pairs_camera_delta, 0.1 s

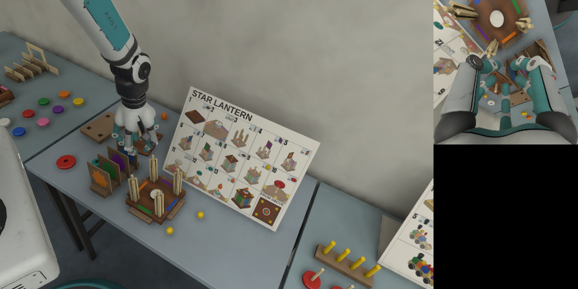R -226 -2 794, -14 70 71, -87 -42 25, 39, tips 0 -27 146, 26 -8 146, 16 22 146, -17 23 147, -26 -8 146. Base. Camera 755, 13 -70 -70

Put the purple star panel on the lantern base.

position x=-9 y=-1 z=+4 rotation rx=+0.0 ry=-0.1 rz=+0.1 grip=+1 thumb thumb_x=+0 thumb_y=+0 thumb_z=+0 index index_x=+0 index_y=+0 index_z=+0 middle middle_x=+0 middle_y=+0 middle_z=+0 ring ring_x=+0 ring_y=+0 ring_z=+0 little little_x=+0 little_y=+0 little_z=+0
